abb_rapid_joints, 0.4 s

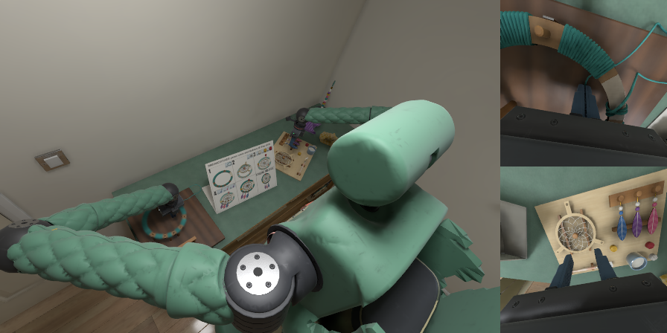R joints 74 80 -102 103 80 -64 2, 621 -611 169, 0 1 -100, 40 -92 -1, 41. L joints 76 44 -120 107 65 -56 76, 624 210 34, 0 0 -100, 4 -100 0, 1. Torso joints 921. Base. Camera 62 371 1130, 43 -49 -76, -61 -78 16
T_ROB_R: MoveAbsJ [74.0,79.9,-101.6,102.9,80.5,-63.7,2.0], vmax, fine, tool0;
T_ROB_R: g_MoveTo 40.5;
T_ROB_L: MoveAbsJ [76.0,43.9,-119.7,106.9,64.8,-56.5,75.8], vmax, fine, tool0;
T_ROB_L: g_MoveTo 0.6;
Set_torso [921.5];
Set_base [0.0,0.0,0.0];

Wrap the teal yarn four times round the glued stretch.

T_ROB_L: MoveAbsJ [77.5,45.0,-119.0,109.1,65.9,-58.3,75.6], vmax, fine, tool0;
T_ROB_L: g_MoveTo 1.3;
